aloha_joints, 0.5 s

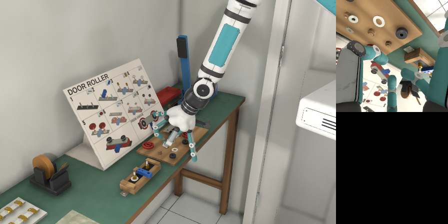R joints -30 47 113 -3 -10 -61, 565 297 73, 43 26 -87, -12 97 23, 34, tips 0 -25 133, 113 -37 129, 14 20 133, -15 20 133, -112 -36 130. Torso joints 770. Camera -153 959 665, 65 -61 -44, -68 -73 1
[-0.526, 0.824, 1.974, -0.051, -0.181, -1.058, 0.22, 0.000, -0.025, 0.133, 0.113, -0.037, 0.129, 0.014, 0.020, 0.133, -0.015, 0.020, 0.133, -0.112, -0.036, 0.130, 0.770]

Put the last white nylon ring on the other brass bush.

[-0.441, 0.918, 1.655, 0.002, 0.507, -1.544, 0.21, 0.000, -0.025, 0.133, 0.113, -0.036, 0.129, 0.014, 0.020, 0.133, -0.015, 0.020, 0.133, -0.114, -0.037, 0.128, 0.769]
